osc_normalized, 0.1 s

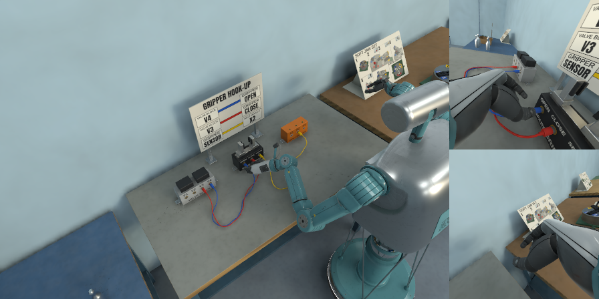R 520 -369 231, 74 35 -57, 42 -91 0, 15, tips 15 26 124, 15 68 126, 6 43 74. L 603 357 84, 83 0 -56, 0 -100 -1, 15, tips 15 -26 125, 15 -69 125, 6 -43 74. Base. Camera -293 901 1301, 63 -30 -72, -54 -83 -14

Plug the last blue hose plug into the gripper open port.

[0.000, 0.000, 0.000, 0.000, 0.000, 0.000, 0.70, 0.000, 0.000, 0.000, 0.000, 0.000, 0.000, 0.000, 0.000, 0.000, -0.106, 0.006, 0.072, 0.000, 0.000, 0.000, 0.69, 0.000, 0.000, 0.000, 0.000, 0.000, 0.000, 0.000, 0.000, 0.000, 0.000, 0.000, 0.000]
